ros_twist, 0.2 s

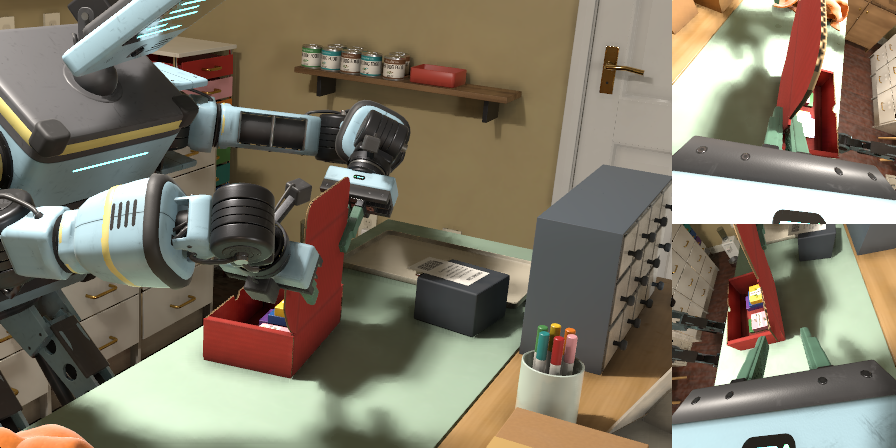R 642 -157 159, -16 75 -65, 98 19 -2, 45. L 573 79 147, 12 -75 -64, -98 -19 3, 6. Base. Camera 1267 -1124 622, -48 82 -31, 85 52 6

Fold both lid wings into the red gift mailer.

right_twist: {linear: {x: 0.069, y: 0.060, z: -0.030}, angular: {x: 0.00, y: 0.00, z: 0.00}}
right_gripper: {position: 0.045}
left_twist: {linear: {x: 0.000, y: 0.000, z: 0.000}, angular: {x: 0.00, y: 0.00, z: 0.00}}
left_gripper: {position: 0.000}
cmd_vel: {linear: {x: 0.000, y: 0.000}, angular: {z: 0.00}}
